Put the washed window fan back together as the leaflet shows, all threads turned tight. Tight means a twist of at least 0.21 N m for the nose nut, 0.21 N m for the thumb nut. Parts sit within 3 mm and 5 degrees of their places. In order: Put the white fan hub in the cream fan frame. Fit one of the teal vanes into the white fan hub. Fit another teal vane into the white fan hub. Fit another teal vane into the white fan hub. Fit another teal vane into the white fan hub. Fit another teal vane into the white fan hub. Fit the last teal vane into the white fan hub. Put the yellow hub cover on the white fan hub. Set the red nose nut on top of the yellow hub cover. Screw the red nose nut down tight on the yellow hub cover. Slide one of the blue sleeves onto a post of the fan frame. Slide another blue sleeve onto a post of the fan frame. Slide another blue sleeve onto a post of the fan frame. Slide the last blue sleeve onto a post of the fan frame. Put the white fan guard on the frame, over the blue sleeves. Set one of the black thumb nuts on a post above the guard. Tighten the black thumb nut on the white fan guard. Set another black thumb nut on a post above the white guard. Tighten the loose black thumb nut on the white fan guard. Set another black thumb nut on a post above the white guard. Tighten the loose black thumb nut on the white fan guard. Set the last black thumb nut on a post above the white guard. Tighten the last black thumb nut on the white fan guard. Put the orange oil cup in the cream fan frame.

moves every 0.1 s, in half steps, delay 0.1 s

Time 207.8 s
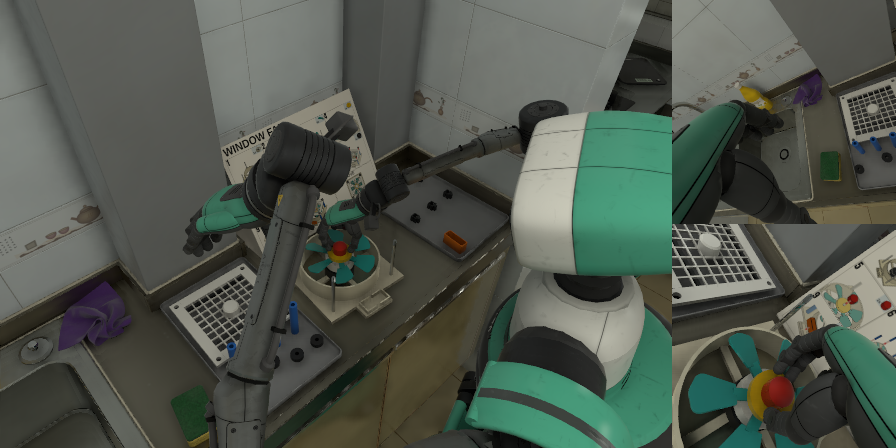C543 R504711457501600500402501522034t514522624i524571625m506571625r490540561l479539555e608643472 L474618361500600501587500450096t515512623i521394624m504394625r487393622l472396602e481623283

R499498504500424500500l500500502
R499500502498424501500t501500500r500500502l500500502e477500501
R499500502499420502500
R499498502501416502500t501504500i500498500m500497500
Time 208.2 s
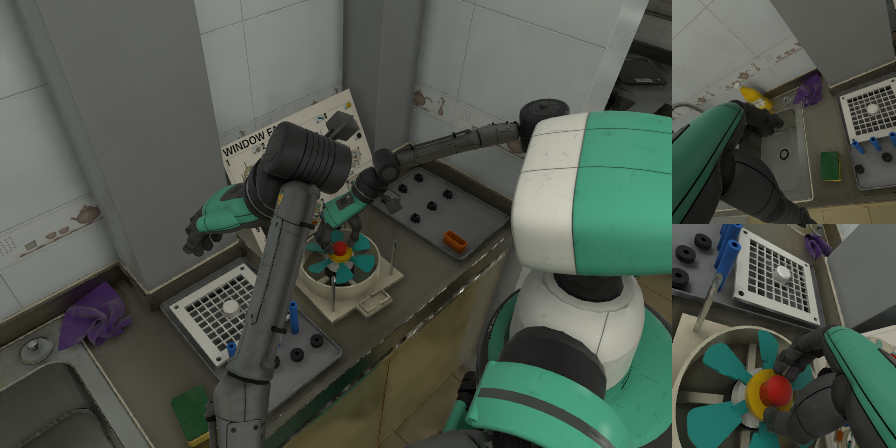C543 R504711457501600500409501459034t515522624i524571625m506571625r490540566l478539559e605643472 L474617361500600501587500450096t515512623i521394624m504394625r487393622l472396602e481623283

R500500500500406500500t500505500i500496500m500495500
R499500498498408501500t500505500m500495500
R499500498499442502500t500504500i500501500m500495500
Rt500506499i499498500m500497499
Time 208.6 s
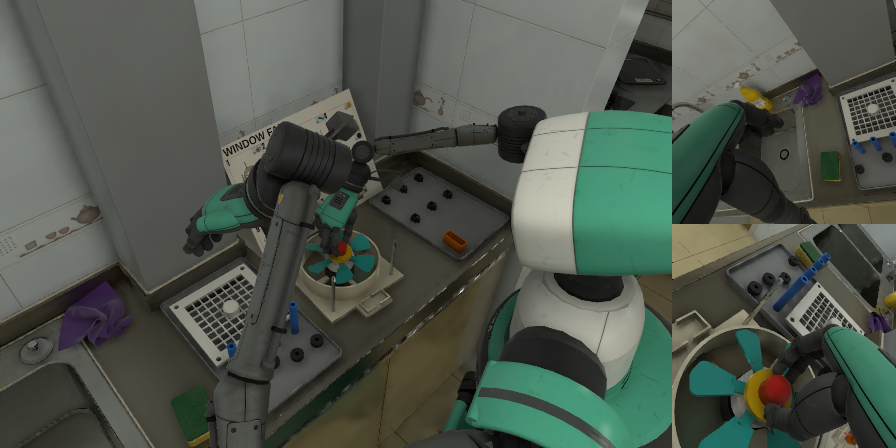C543 R504711457500600499451499413027t515525625i524568625m506567625r490541566l478539559e593647471 L473618361500600501587500450096t515512623i521394624m504394625r487393622l472396602e481623283

Rt501519494i499492498m500493497r500500498l501500498
R502500499502510499500t502529489i498486496m499487494r500500497e505490503
R500500500499544498500t502531488i498486496m499485494l501500497
R499498498499578498500t503531488i498485496m500484494r500500497
